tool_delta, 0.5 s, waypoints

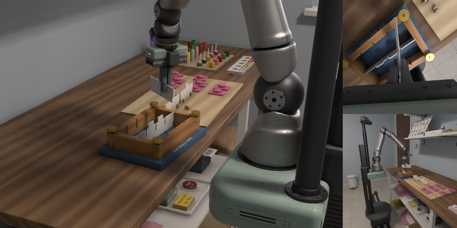R 1 479 1470, 0 100 0, 85 0 52, 2. Base. Camera 639, 1 36 93, 100 -4 0

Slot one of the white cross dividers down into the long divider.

R429420522501500440498 B500500500
